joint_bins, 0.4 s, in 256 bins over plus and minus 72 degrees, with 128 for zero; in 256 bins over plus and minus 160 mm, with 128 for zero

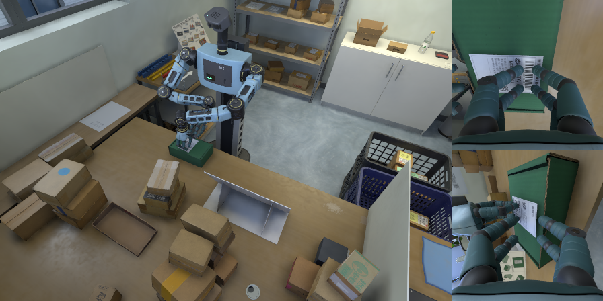R joints 44 21 -99 123 -17 -104 -85, 384 -13 109, 84 -2 -54, -54 1 -84, 32, tips 19 -24 131, 19 24 131, -19 24 131, -19 -24 131. L joints 75 6 -91 67 78 -83 -118, 496 -16 89, -2 1 -100, 100 -1 -2, 12, tips 19 14 131, 19 -14 131, -19 -14 131, -19 14 131. Torso joints 689. Base. Camera 1376 669 1186, -63 -29 -72, -45 89 3

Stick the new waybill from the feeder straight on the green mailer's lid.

130 140 111 138 104 130 133 73 128 128 128 128 128 128 128 128 128 128 128 128 130 131 129 135 127 127 133 36 128 128 128 128 128 128 128 128 128 128 128 128 128 128 128 128
